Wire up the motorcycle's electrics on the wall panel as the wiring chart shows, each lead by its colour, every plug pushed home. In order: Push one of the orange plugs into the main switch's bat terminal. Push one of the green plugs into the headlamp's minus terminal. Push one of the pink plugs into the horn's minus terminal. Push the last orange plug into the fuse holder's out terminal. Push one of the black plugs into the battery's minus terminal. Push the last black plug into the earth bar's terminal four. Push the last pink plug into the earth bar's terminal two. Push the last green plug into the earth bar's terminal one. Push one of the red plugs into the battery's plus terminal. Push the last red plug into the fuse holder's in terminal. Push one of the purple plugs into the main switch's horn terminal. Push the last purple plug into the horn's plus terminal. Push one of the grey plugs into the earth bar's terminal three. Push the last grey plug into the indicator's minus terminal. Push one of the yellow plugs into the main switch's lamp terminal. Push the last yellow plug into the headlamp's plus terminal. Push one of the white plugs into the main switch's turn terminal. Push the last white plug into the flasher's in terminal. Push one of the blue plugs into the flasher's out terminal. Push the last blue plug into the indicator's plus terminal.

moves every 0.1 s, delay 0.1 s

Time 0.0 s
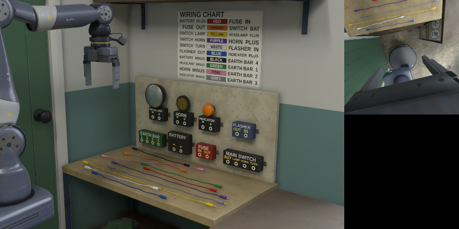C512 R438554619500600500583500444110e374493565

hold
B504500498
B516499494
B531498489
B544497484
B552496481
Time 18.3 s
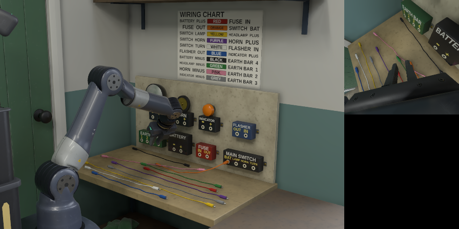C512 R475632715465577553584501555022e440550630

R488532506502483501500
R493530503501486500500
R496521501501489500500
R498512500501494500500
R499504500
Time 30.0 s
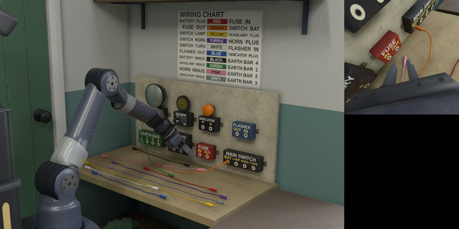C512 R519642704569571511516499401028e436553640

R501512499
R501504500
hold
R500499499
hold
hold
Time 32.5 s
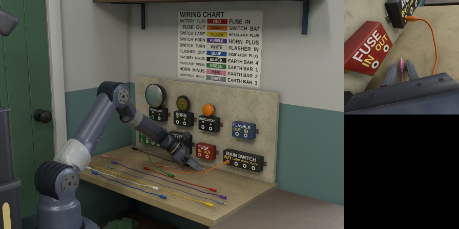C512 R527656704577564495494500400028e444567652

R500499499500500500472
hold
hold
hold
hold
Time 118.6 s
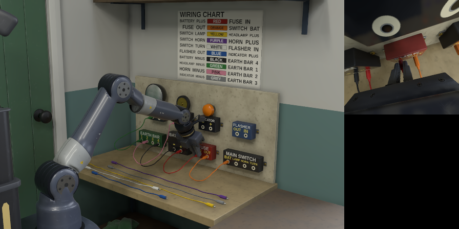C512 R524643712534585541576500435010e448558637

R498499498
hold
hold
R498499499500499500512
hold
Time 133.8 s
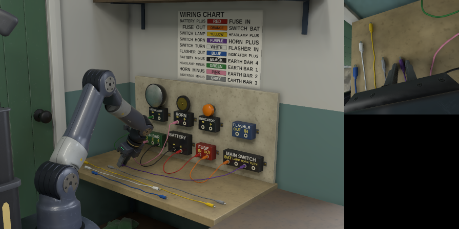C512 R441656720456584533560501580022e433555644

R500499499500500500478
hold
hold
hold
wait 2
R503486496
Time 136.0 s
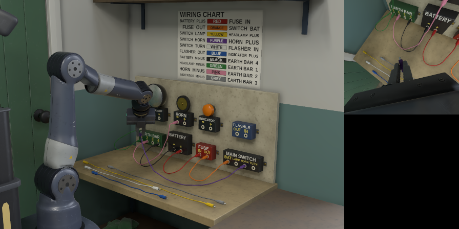C512 R466614694495584555600501507011e413536606

R536492510500519500500
R534496520500519500500
R530499526500518500500
R528500529500519499500
R528500530500519499500
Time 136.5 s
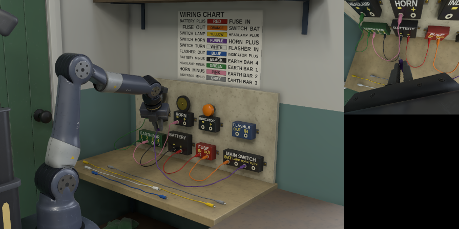C512 R485611701515584552596501472011e419538612

R526500528500519500500
R527501528501519500500
R526501528501518499500
R521500523500512499500
R515500517500506500500
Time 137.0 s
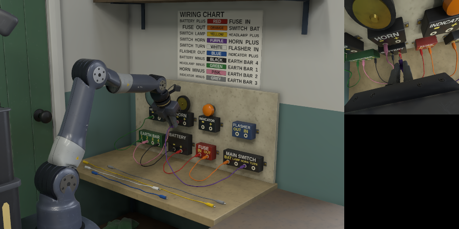C512 R500612717533584543580500439011e429545627

R509499509
R503499502501501500500
hold
hold
hold
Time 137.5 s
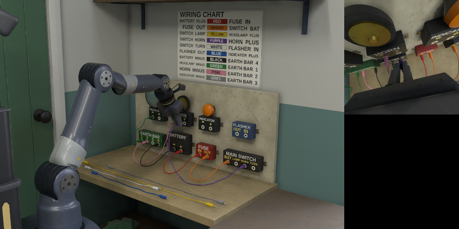C512 R504612722535584541576500435011e432548632

R502500502
R505500506
R507500507
R507499507
R507499508
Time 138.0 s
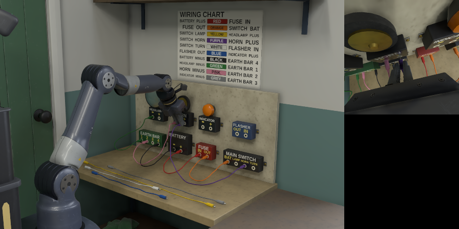C512 R506612725535584541576500435011e434549635

R508499509500500499500
R508500508
R505500505
hold
hold
R501499501
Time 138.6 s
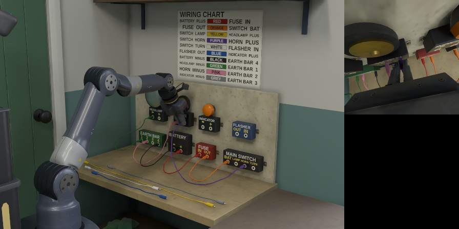C512 R508612726535585540576500435011e436552637

R499499498
R498499498
hold
hold
R499499498500500500511
hold
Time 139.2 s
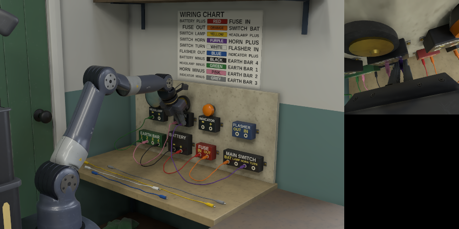C512 R508612726536584541576500435011e435551636

hold
hold
hold
hold
R492492491
R485485482500499500500
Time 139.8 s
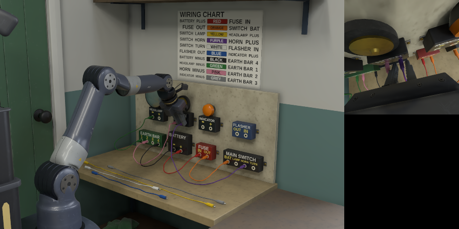C512 R507612725536584541576500435022e435551636

R480486476501494500500
R477493474501489500500
R477498474501486500500
R476502475501483501500
R476506477502482501500
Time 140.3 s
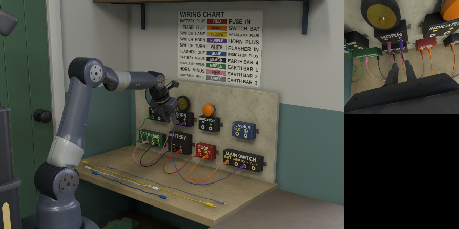C512 R495607712528583548586500449022e426542623

R473507478502482500500
R472509482501482500500
R470512486501482501500
R470515491501482501500
R470515496501482500500
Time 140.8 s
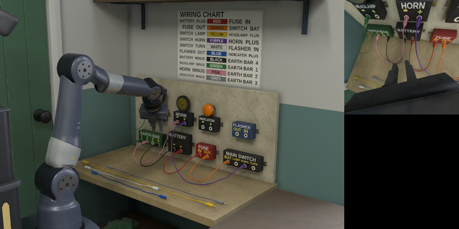C512 R480613703509582557598503481022e419538613

R470517499501482500500
R469518501502482500500
R470518503502482501500
R471518503501482501500
R471518503501482500500
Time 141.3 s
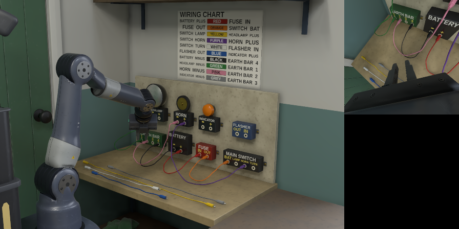C512 R463623704488580559599503516022e419538613

R470518503502482500500
R470518503502482500500
R471518503501482500500
R472518503501482501500
R473519503502482501500
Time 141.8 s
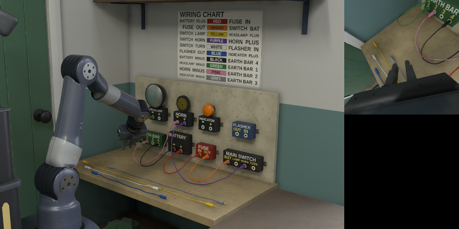C512 R447633706469578554588502548022e421540618

R474522504502482500500
R478524505501483500500
R485522505501485501500
R491518503501488501500
R496510502501493500500
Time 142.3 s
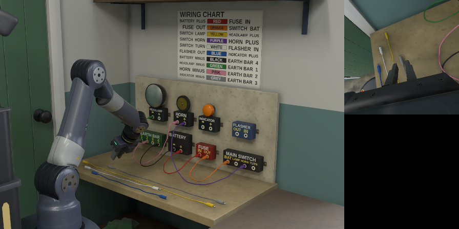C512 R436645708453577543568501573022e426545629

R498504501
hold
hold
hold
R497509501500499500500
R493519503500498500500
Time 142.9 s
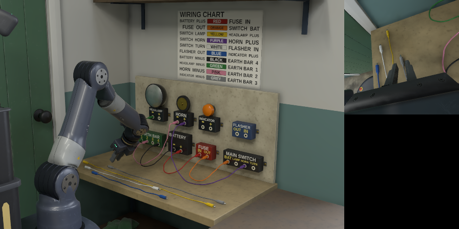C512 R435647709451576542565500576022e428546632

R492520505
R492515506
R494509504
R496505502
hold
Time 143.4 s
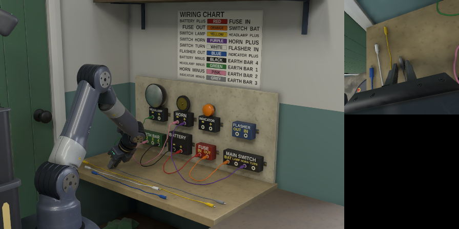C512 R431656712450576541564501577022e430550638

hold
R500499499500500500478
hold
hold
hold
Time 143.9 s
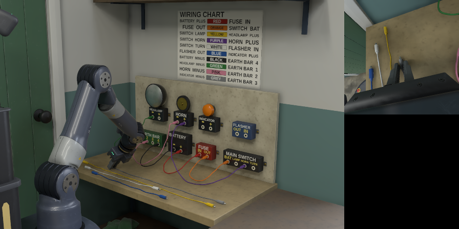C512 R431656712450576541564501577012e430550638

hold
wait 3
R502488497
R504476495500502500500
R503472494500509500500
R500473495500515500500
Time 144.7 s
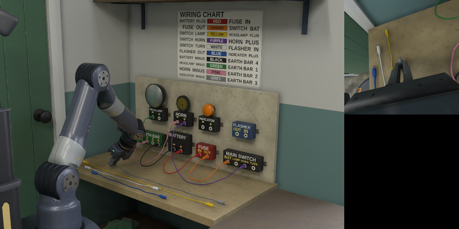C512 R432651711451577542565501576010e428548635

R497472496501517500500
R496474498501518500500
R498488504500518500500
R501501511500518500500
R507506517500518500500
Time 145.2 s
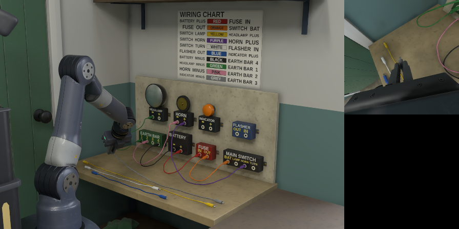C512 R431639710467576555586500551010e418540622

R514505520500519500500
R518503521500518500500
R520502521500518500500
R520500521501518500500
R519500520501518500500
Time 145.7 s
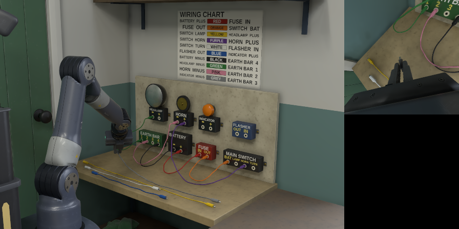C512 R438641721487577563598501519010e418542626

R520500520500519499500
R520500520500519499500
R520500520500519500500
R519500519500518500500
R519500519501518500500
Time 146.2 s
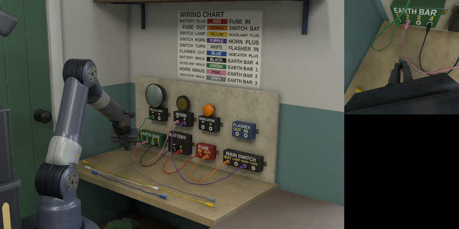C512 R449642733511577563599500484010e419545634

R520500520501519500500
R520500520500519500500
R520500519500519500500
R520500518500519500500
R519500518501518500500
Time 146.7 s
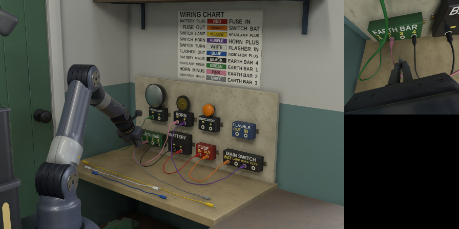C512 R460643744532577556587500451010e420551645

R517500517501512500500
R514499514500507500500
R509499508
R503499502
hold
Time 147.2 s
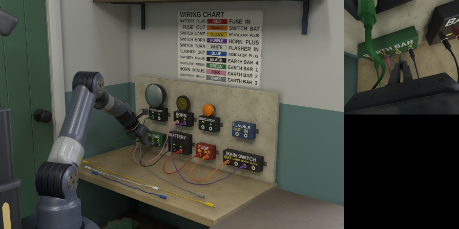C512 R468643753542577548576500434010e421558654

hold
hold
hold
hold
R503498503
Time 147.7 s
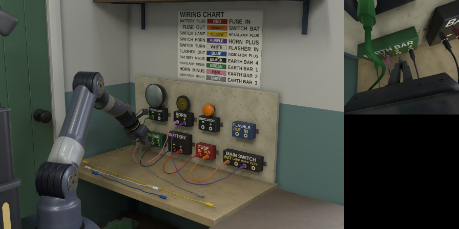C512 R468643753542577548576500435010e422558654

R505498506
R506499507
R507499507
R508499508501500500500
R510499510
